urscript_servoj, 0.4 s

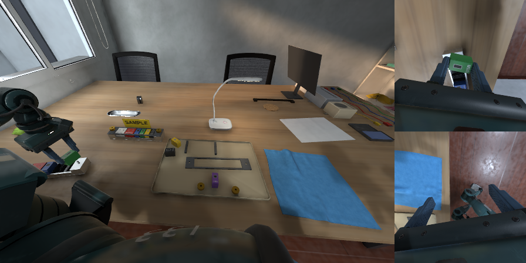R joints 133 85 -111 116 -77 107 -94, 340 -402 976, 0 1 -100, -81 -59 -1, 110. L joints 103 121 -95 110 -93 99 88, 198 578 864, 0 -1 -100, -99 -15 0, 44. Torso joints 290. Base. Head 24 40. Camera 107 35 1227, 70 31 -64, 41 -91 0
servoj([2.3167, 1.4909, -1.9436, 2.0222, -1.3492, 1.8714, -1.6477]) # right
rq_move(0) # right
servoj([1.7987, 2.1143, -1.6553, 1.9224, -1.6291, 1.7202, 1.5338]) # left
rq_move(153) # left
set_torso([0.290])
set_base([0.000, 0.000, 0.0000])
set_head([0.4178, 0.6995])

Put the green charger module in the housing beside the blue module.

servoj([2.3128, 1.4937, -1.9468, 2.0246, -1.3539, 1.8656, -1.6490]) # right
servoj([1.7807, 2.1007, -1.6821, 1.5859, -1.6621, 1.6497, 1.6098]) # left
rq_move(176) # left
set_torso([0.292])
set_head([0.4149, 0.6996])
